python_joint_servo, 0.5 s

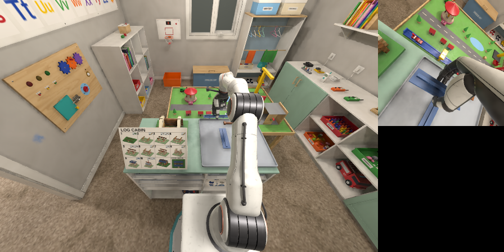R joints 6 50 61 -20 72 -25, 745 -56 164, -48 0 -88, 88 -2 -48, 51, tips 21 30 177, 33 102 178, 9 103 178, -15 61 79, -31 60 72. Torso joints 577. Base. Head 0 48. Camera 22 156 842, 67 0 -74, 0 -100 0
arm.servo_j([0.109, 0.865, 1.065, -0.341, 1.252, -0.438])
arm.gripper.move(0.051)
arm.move_thumb(0.021, 0.030, 0.177)
arm.move_index(0.033, 0.102, 0.178)
arm.move_middle(0.009, 0.103, 0.178)
arm.move_ring(-0.015, 0.061, 0.079)
arm.move_little(-0.031, 0.060, 0.072)
torso.move(0.577)
base.move(0.000, 0.000, 0.000)
head.move(0.001, 0.837)

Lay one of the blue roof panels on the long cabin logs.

arm.servo_j([0.057, 1.089, 0.641, -0.496, 1.638, -0.527])
arm.gripper.move(0.036)
arm.move_thumb(0.022, 0.045, 0.174)
arm.move_index(0.033, 0.095, 0.177)
arm.move_middle(0.009, 0.096, 0.176)
arm.move_ring(-0.015, 0.062, 0.079)
head.move(-0.001, 0.836)
